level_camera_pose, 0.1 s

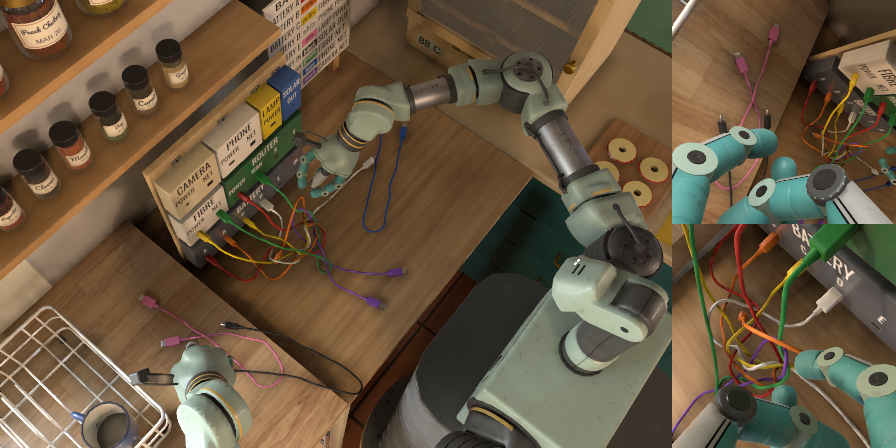R -28 1185 675, -52 81 -26, 28 45 85, 26, tips 0 28 102, 15 8 147, -15 9 147. L -198 1035 289, -28 77 58, -34 -64 69, 21, tips 0 -28 102, 12 -7 146, -11 -7 146. Base. Camera 1333, 2 89 45, 100 -2 0
R493796419448581474528545585026t500500500i500500500m500500500 L450759322472577558466436569021t500500500i500500500m500500500 B500500500

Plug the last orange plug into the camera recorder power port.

R493797419448581473528546585026i501500500 Lt500501498i501499499
